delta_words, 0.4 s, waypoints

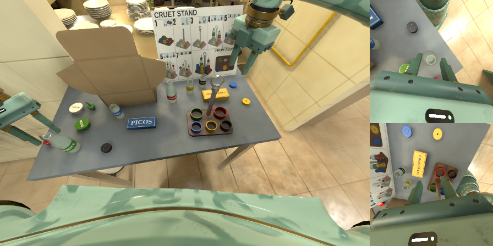R 181 256 376, -1 100 0, 57 1 -82, 46. L -434 351 165, 31 91 -27, -66 0 -75, 46. Base. Camera 470, 0 86 51, 100 0 0

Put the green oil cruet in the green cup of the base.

R left 1 up 1 near 1 cw 1 L down 4 tipaway 0 close 40 B500500500
